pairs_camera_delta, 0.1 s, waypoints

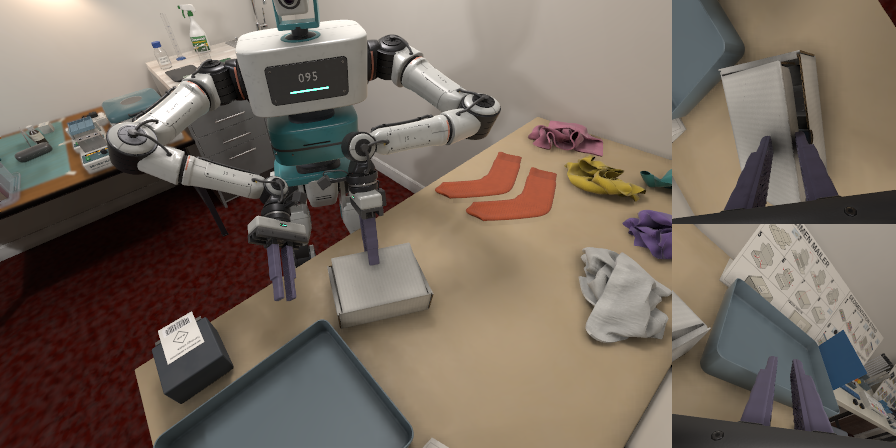R -106 146 623, 18 87 -45, -75 -17 -64, 18. L 86 77 718, 15 93 33, -14 -31 94, 29. Base. Camera 676, -8 -70 -71

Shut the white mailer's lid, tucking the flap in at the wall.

R: position x=+0 y=+0 z=+0 rotation rx=+0.1 ry=+0.2 rz=+0.0 | L: position x=+2 y=+1 z=+1 rotation rx=+0.6 ry=-0.1 rz=-0.3 grip=-2 | base forward=+0 left=+0 turn_left=+0.0
